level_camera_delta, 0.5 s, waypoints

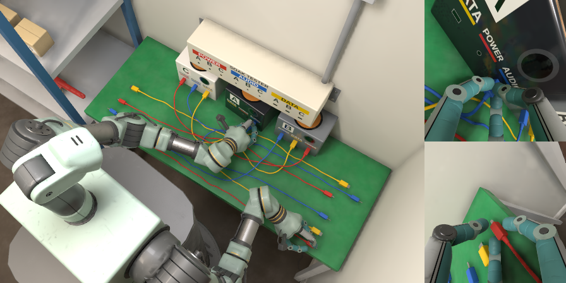R 265 1353 195, 68 57 -46, -47 82 32, 23, tips 0 -19 147, 19 9 146, -17 9 146. L 91 1317 594, 51 52 68, 32 -85 41, 2, tips 0 3 144, 12 -3 147, -11 -5 147. Base. Camera 1372, -3 93 38, 100 3 0

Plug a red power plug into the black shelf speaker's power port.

R501503500500500500500t500501500i498501501m499502501 L503499504501501499515t499488492i470511479m528515480 B500500500
